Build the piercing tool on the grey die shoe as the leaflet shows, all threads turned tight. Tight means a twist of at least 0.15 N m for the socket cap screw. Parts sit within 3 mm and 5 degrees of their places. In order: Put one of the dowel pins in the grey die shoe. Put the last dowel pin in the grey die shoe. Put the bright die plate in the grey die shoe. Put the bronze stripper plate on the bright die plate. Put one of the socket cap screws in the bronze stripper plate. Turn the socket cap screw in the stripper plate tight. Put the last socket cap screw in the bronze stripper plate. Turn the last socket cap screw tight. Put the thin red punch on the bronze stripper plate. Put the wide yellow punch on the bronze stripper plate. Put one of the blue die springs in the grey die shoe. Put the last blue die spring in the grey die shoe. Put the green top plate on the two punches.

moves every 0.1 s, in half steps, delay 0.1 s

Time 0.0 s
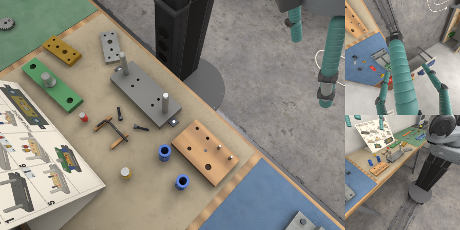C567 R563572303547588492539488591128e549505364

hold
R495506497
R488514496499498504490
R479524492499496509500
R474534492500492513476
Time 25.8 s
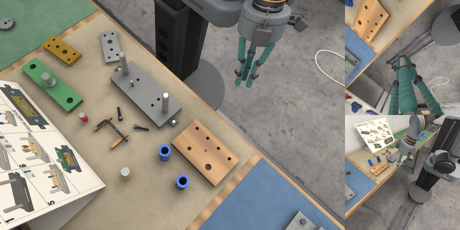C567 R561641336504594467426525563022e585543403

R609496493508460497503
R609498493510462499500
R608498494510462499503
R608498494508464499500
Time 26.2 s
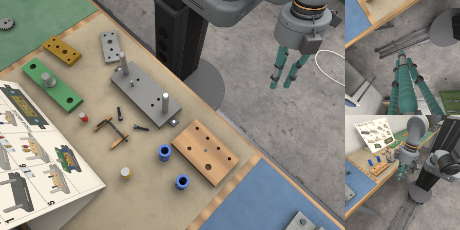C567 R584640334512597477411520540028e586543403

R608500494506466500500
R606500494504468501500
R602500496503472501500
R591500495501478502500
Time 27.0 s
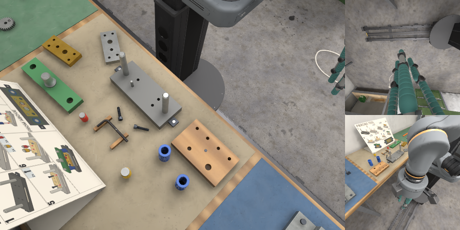C567 R622641333514598486401515508031e595546395

hold
R500500500
hold
hold
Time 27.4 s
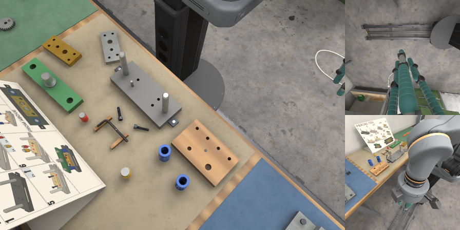C567 R623641333514598486402516508031e596546394

hold
hold
B497500500
B488500500
B475501500
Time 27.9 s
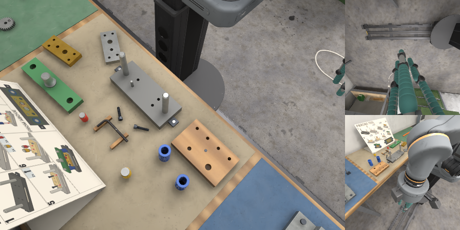C567 R623641333514598486402516508031e594546396

B462501500
B451500499
B443501499
B439502499
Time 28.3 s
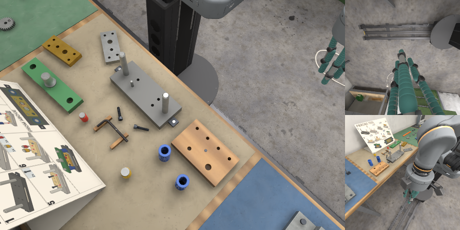C567 R610641346514598486402516508031e580546410

B438501500
B439501500
B443501500
B450501499
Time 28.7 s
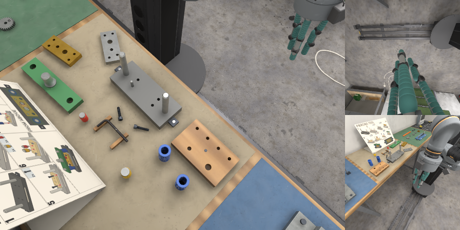C567 R591641365515598486402516508031e562546429

B460501499
B471500500
B484500500
hold
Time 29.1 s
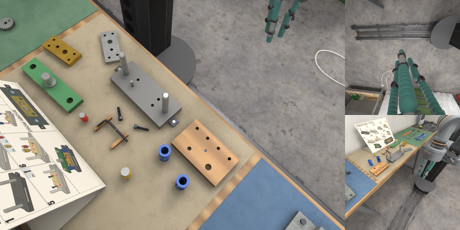C567 R580641377515598485402516508031e552546439

hold
hold
hold
hold
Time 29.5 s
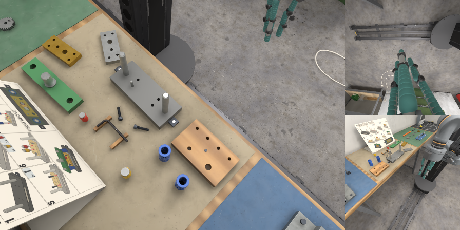C567 R580641377515598486402516508031e553546439

hold
hold
hold
R500504500
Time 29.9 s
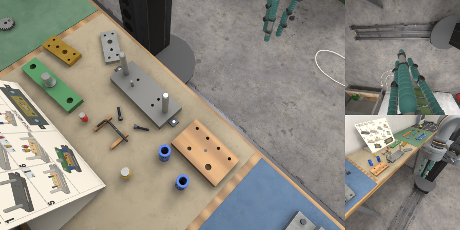C567 R580641377515598486402516508031e553546439

R500512500e500512500
R500520500e501522502
R500526500e499528503
R500530500e500532500
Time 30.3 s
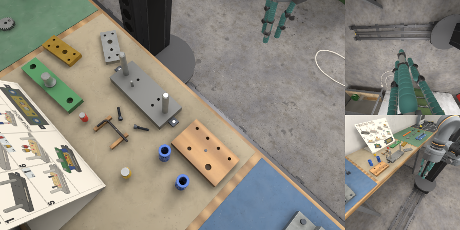C567 R580644377515598485402516508031e553550439

R500536500e500538500
R500542500e500540500
R500548500e501542497
R500550500e501542497
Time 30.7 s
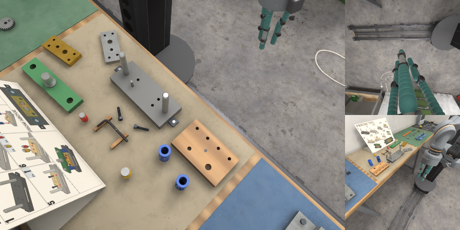C567 R580653377515598485402516508031e553558439

R500546500e499542498
R500544500e500542500
R500540500e500542500
R500540500e501540502
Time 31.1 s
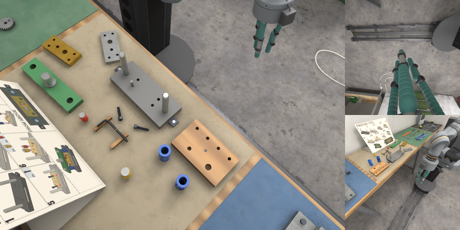C567 R580663377515598486402516508031e553568438

R500540500e500540500
R500538500e500540500
R500540500e500540500
R500540500e500540500
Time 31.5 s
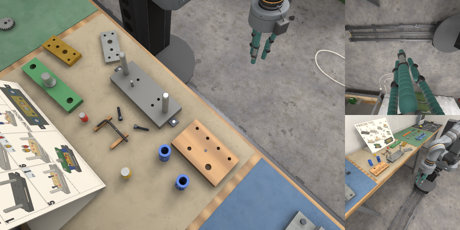C567 R580672377515598485402516508031e553577438

R500542500e500540500
R500540500e500540500
R500538500e500540500
R500538500e498540501
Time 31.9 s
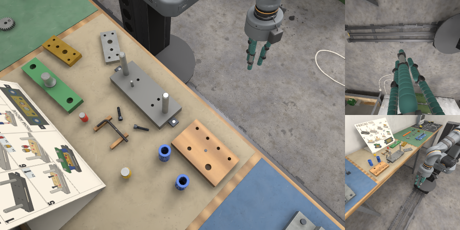C567 R580681377515598486402516508031e553585438

R500542500e500542500
R500542500e500542500
R500540500e500542500
R500542500e500542500
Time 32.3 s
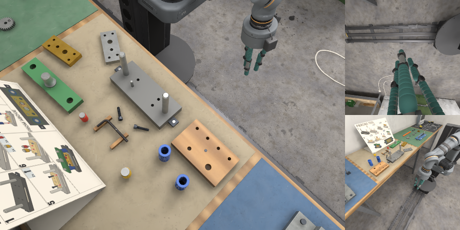C567 R580690377515598485402516508031e553595438

R500542500e500542500
R500540500e500542500
R500542500e500542500
R500542500e500542500
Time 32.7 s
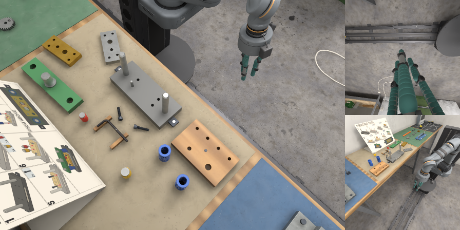C567 R580699377515598486402516508031e553604438

R500542500e500542500
R500540500e501542502
R500542500e500542500
R500542500e500542500
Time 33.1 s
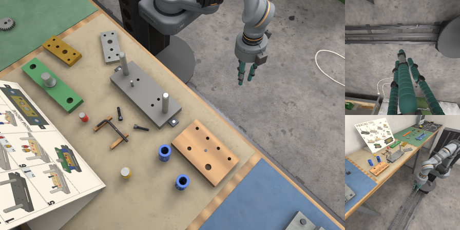C567 R580708377515598486402516508031e553613438

R500542500e500542500
R500542500e500542500
R500540500e500542500
R500542500e500542500
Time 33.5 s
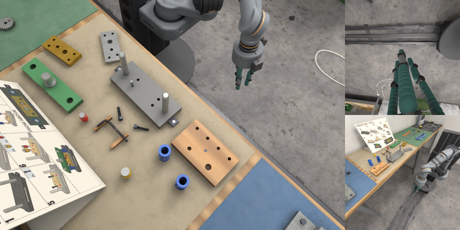C567 R580718377515598486402516508031e553622438

R500542500e500542500
R500542500e500542500
R500542500e500542500
R500540500e500542500
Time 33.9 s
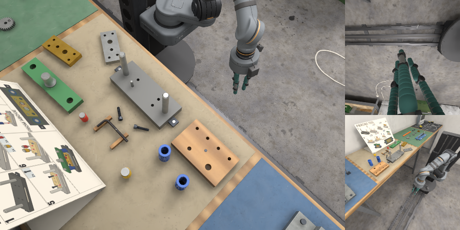C567 R580727377515598486402516508031e553632438

R500540500e500540500
R500540500e500540500
R500538500e499540503
R500532500e497540505
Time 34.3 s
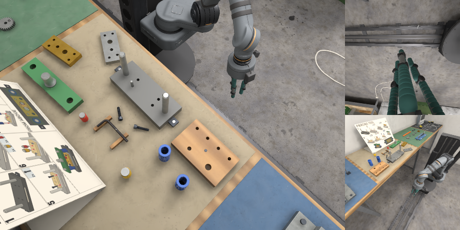C567 R580736377515598486402516508031e553640439

R500524500e499534504
R500518500e501522502
R500512500e500512500
hold
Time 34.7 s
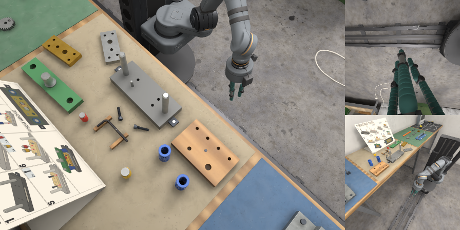C567 R580740377515598485402516508031e553646439

hold
hold
hold
R499518503501502502500
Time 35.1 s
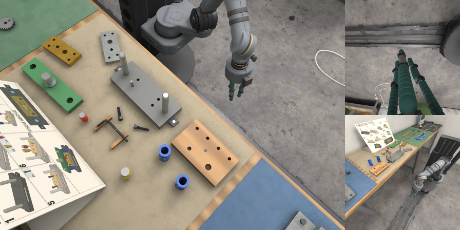C567 R580741377515598485402516508031e553646439

R496538506
R492558509499504504500
R489570510500508506500
R489588512499510509500
